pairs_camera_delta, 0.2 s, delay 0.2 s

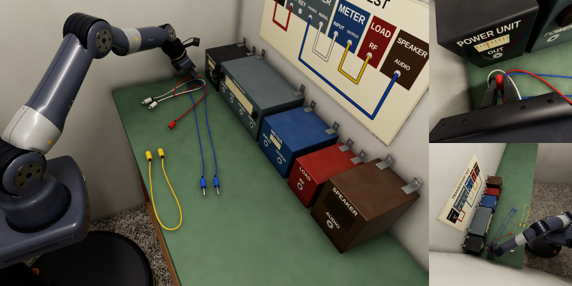R -78 -279 1211, 45 45 77, 41 66 -63, 16. Base. Camera 730, 4 -70 -72

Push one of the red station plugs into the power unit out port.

position x=+19 y=-3 z=-3 rotation rx=+0.4 ry=+0.7 rz=-0.7 grip=-16 | base forward=+0 left=+0 turn_left=+0.0
